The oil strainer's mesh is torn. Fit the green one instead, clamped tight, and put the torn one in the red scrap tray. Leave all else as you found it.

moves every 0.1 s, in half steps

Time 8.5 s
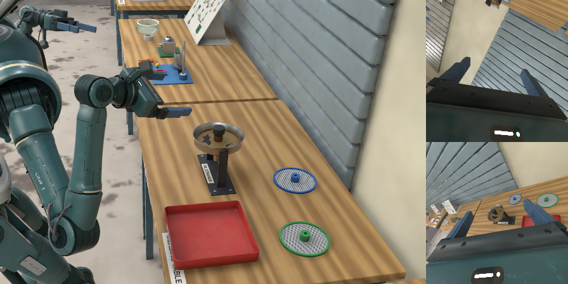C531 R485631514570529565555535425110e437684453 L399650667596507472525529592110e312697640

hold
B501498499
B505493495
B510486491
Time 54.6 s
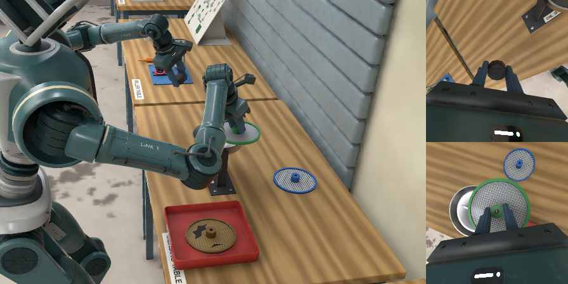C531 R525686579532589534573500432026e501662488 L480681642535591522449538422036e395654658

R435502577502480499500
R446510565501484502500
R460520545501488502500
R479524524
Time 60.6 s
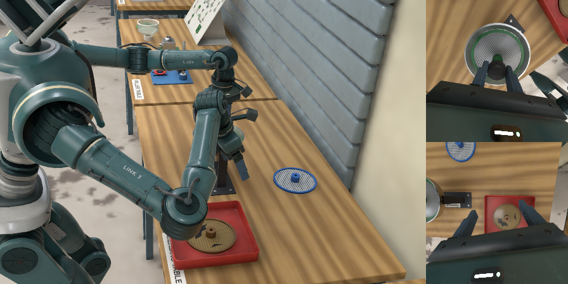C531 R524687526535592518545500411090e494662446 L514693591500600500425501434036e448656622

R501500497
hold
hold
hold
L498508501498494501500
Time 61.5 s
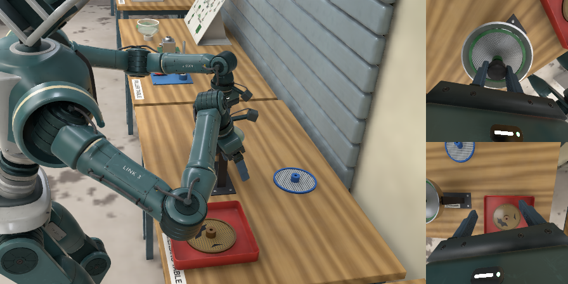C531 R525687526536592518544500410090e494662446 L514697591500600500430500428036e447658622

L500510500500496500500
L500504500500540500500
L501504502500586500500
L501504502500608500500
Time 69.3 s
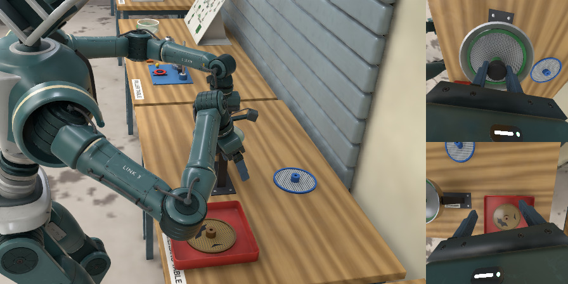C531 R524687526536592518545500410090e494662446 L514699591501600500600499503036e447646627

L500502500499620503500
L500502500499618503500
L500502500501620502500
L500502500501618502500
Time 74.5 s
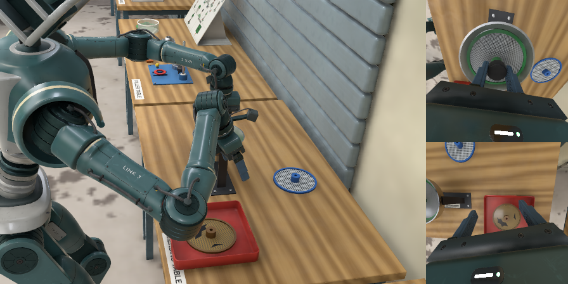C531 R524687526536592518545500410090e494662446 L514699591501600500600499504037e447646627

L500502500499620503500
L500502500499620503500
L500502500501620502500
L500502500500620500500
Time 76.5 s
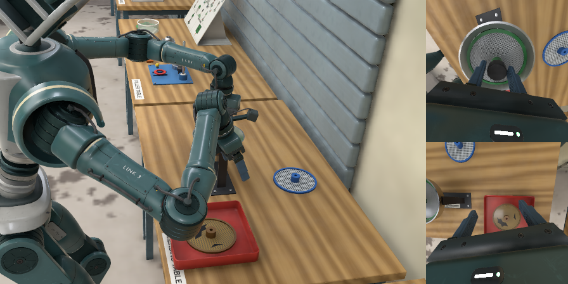C531 R525687526536592518545500410090e494662446 L514699591501600500599499485046e447646627

L500500500500380500500
L502500499500380500500
L500500500500380500500
L500500500500382500500
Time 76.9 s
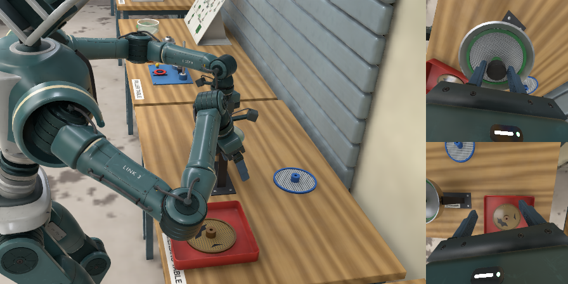C531 R525687526536592518545500410090e494662446 L514699591501600500573499568046e447648626

L500500500500382500500
L500500500500380500500
L500500500500380500500
L500500500501382502500
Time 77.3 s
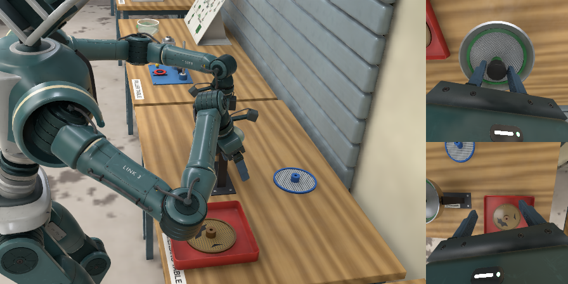C531 R525687526536592518545500410090e494662446 L514699591500600500492500600046e447649626

L500500500501382502500
L500500500502382499500
L500500500502380499500
L499500498500380500500
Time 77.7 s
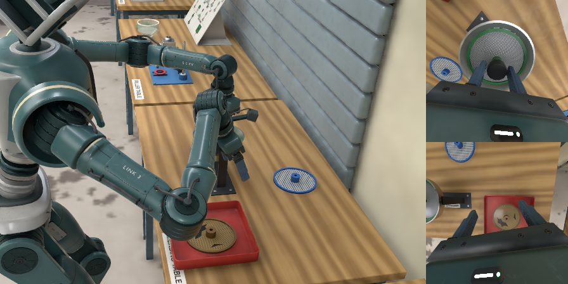C531 R525687526536592518545500410090e494662446 L514699591500600501418499557046e447651625

L499500498500380500500e500518494
L500502500500382500500
L500502500500398500480
L500500500500478500500
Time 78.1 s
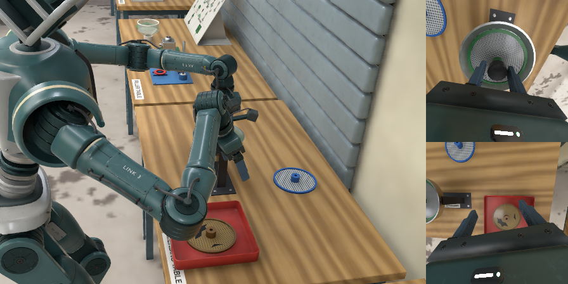C531 R525687526536592518545500410090e494662446 L514699591500600500403500476043e447654624

L500500500500568500500
L501500502500612500500
L501500502500620500500
L501500502500620500500
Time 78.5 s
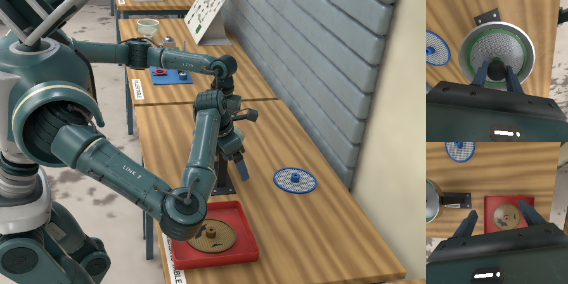C531 R524687526536592518545500410090e494662446 L514699591500600500409499541037e447652625

L501500502500620500500
L501500502500620500500
L501500502500620500500
L501500502500618500500
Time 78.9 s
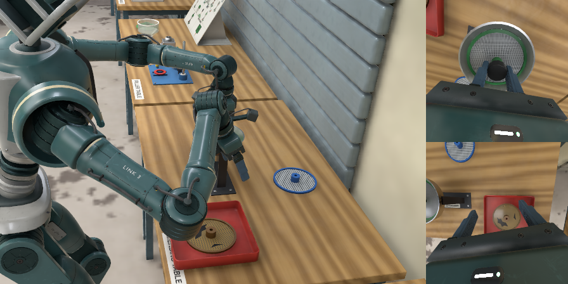C531 R525687526536592518545500410090e494662446 L514699591500600501475499597037e447649626

L503500501500618500500
L503500501498618501500
L502500499498620501500
L500500500498620501500
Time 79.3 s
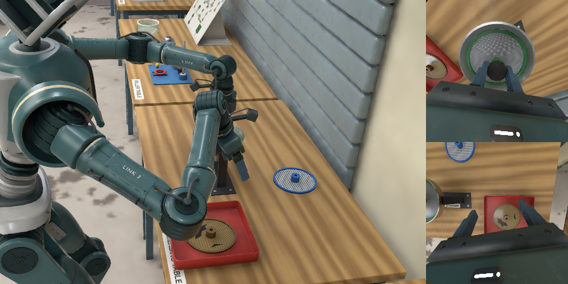C531 R524687526536592518545500410090e494662446 L514699591501600501560499580037e447648626

L500500500498620501500
L500500500498618501500
L500500500498618501500
L500500500498618501500
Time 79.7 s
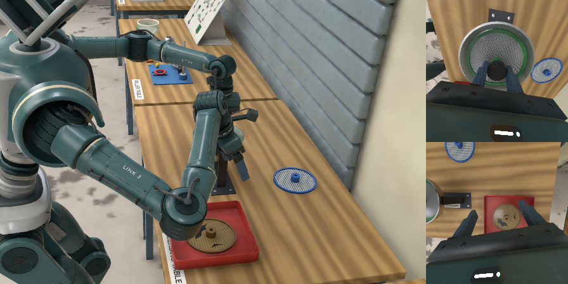C531 R525687526536592518545500410090e494662446 L514699591501600500600499503037e447646627

L500500500498618501500
L500500500500620500500
L500500500500620500500
L500500500500618500500
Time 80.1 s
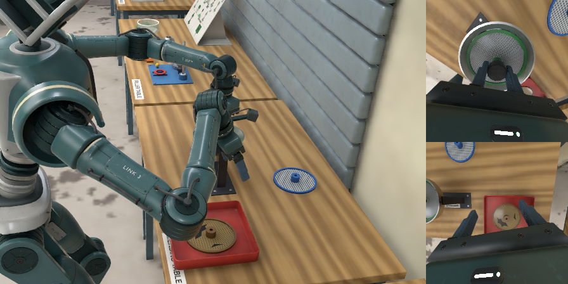C531 R525687526536592518545500410090e494662446 L514699591500600499565499424037e447645627

L500500500500620500500
L500500500500620500500
L500500500500612500500
L500500500500572500500
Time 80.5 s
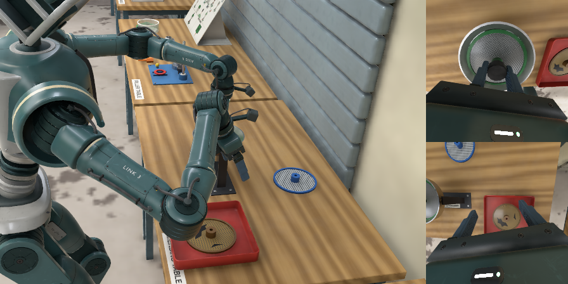C531 R525687526536592518545500410090e494662446 L514700591500600500484500401037e448644627

L500500500500526500500
hold
hold
L500500500500456500514
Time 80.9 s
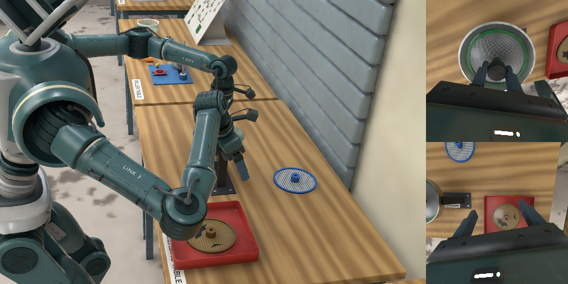C531 R525687526536592518545500410090e494662446 L514700591500600500473500404037e448644627

L500500500500412500509
L500500500500394500500
L500500500500394500500
L500500500500392500500
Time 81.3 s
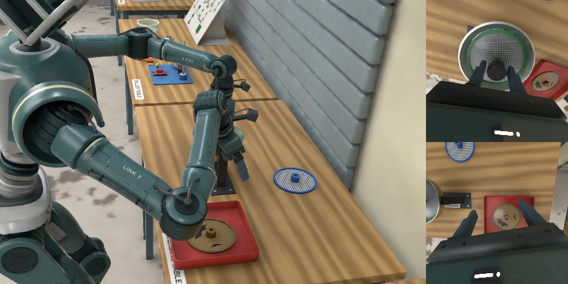C531 R525687526536592518545500410090e494662446 L514699591500600499543499410046e447644627

L500500500500394500500
L500500500500394500500e498512501
L500500500500394500500
L500500500500392500500
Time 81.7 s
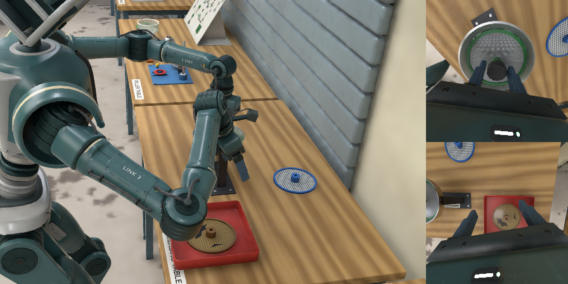C531 R525687526536592518544500410090e494663446 L514700591501600500595499468046e447646627

L501498502500394500500
L500500500500394500500
L500502500501394502500
L500500500501394502500
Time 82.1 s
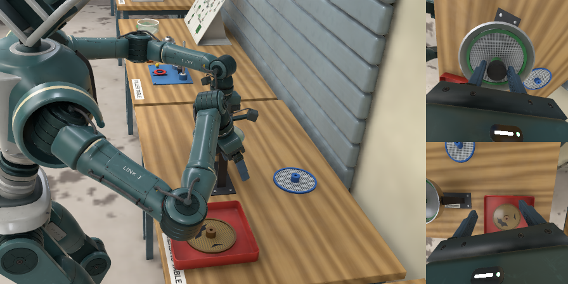C531 R525687526536592518545500410090e494662446 L514699591500600500589500545046e447647627

L500500500500392500500
L500500500502392499500
L500500500502394499500
L500500500500396500500
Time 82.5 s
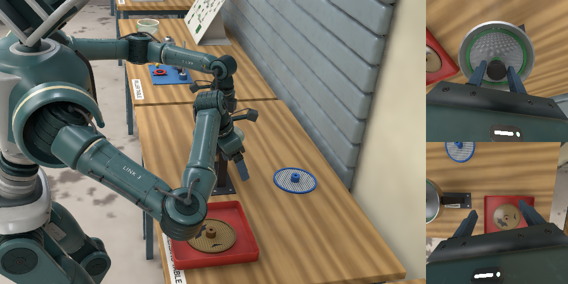C531 R525687526536592518545500410090e494662446 L514699591500600501529499596046e447648626

L500500500500396500500
L500500500500394500500
L500500500500394500500
L500500500500392500500
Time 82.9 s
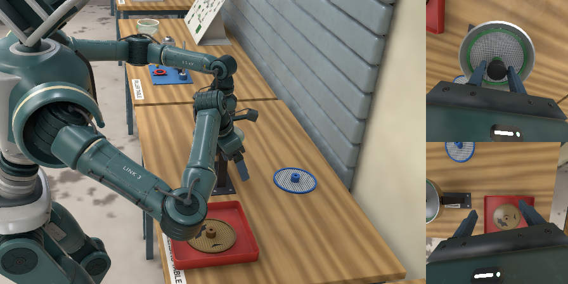C531 R525687526536592518545500410090e494662446 L514699591500600500452500588046e447650626

L500500500500394500500e502518493
L499500498501394502500
L499500498501394502500
L500500500502392499500
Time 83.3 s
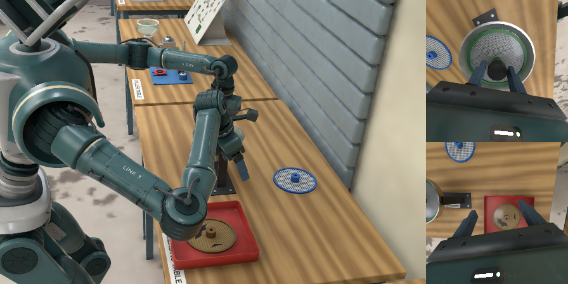C531 R525687526536592518545500410090e494662446 L514699591499600500404499527046e447653625

L501500502502392499500
L500500500500394500500
L500500500500402500500
L500502500500440500500
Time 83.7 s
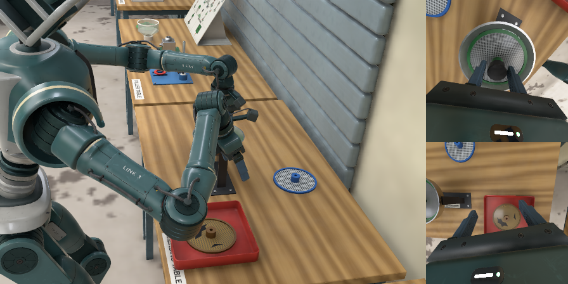C531 R525687526536592518545500410090e494662446 L514699591499600500413500452046e447655624

L500500500500478500500
hold
hold
L500500500500542500460
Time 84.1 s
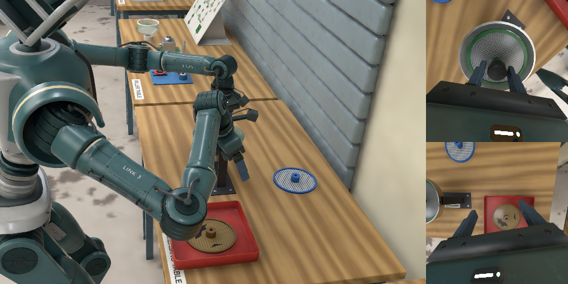C531 R525687526536592518544500410090e494662446 L514699591499600500418500443046e447655624

L500500500500584500460
L500500500500600500460
L501500502500600500462
L501500502500600500500
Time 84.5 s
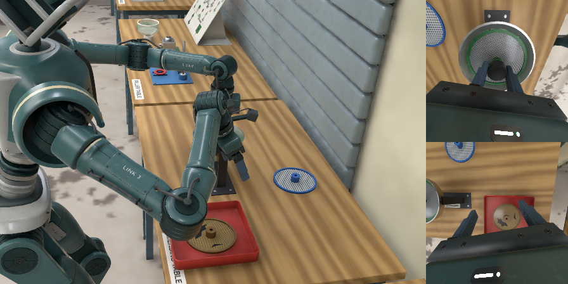C531 R525687526536592518544500410090e494662446 L514699591499600500400499508037e447653625

L501500502500600500500
L501500502500602500500
L501500502498602501500
L501500502498600501500
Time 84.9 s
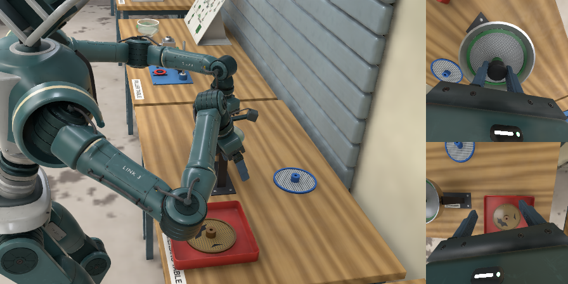C531 R525687526536592518544500410090e494662446 L514700591500600501433499574037e447651625

L501500502500600500500
L501500502499600498500
L501500502499600498500
L503500501499602498500
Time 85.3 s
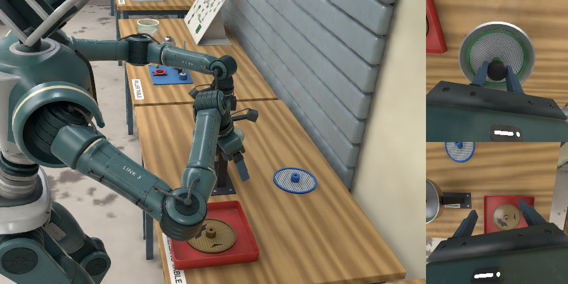C531 R525687526536592518545500410090e494662446 L514700591500600501501499600037e447649626

L502500499498600501500
L502500499498600501500
L500500500498600501500
L500500500498600501500
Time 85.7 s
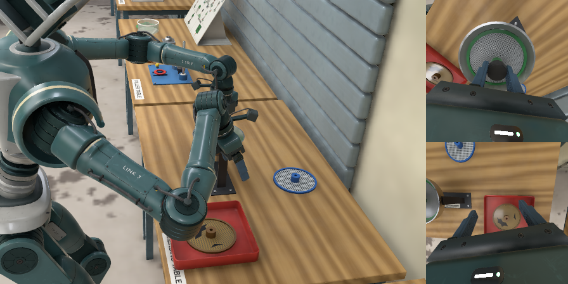C531 R525687526536592518545500410090e494662446 L514700591500600501570499572037e447647626

L500500500498596501500
L500500500498584501500
L500500500498568501500
L500500500498560501500
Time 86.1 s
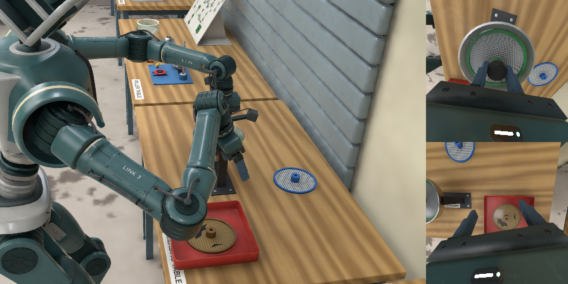C531 R525687526536592518545500410090e494662446 L514700591501600500598499518037e447646627

L500500500498560501500
L500500500498558501500
L500500500500558500500
L500500500501558502500
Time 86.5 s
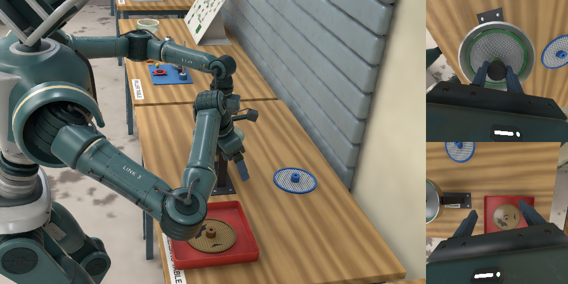C531 R525687526536592518545500410090e494662446 L514700591501600500597499474037e447646627

L500500500500558500500
L500500500500560500500
L500500500500560500500
L500500500500558500500
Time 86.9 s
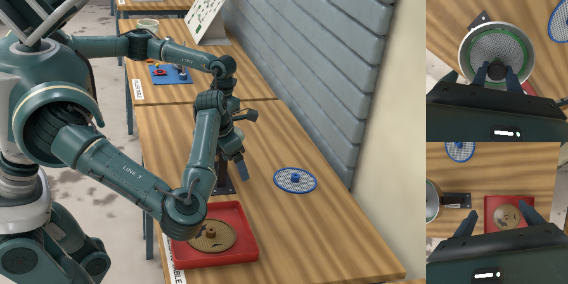C531 R525687526536592518545500410090e494662446 L514700591501600499576499435037e447645627

L500500500500556500500
L500500500500542500500
L500500500500530500500
L500500500500500500500
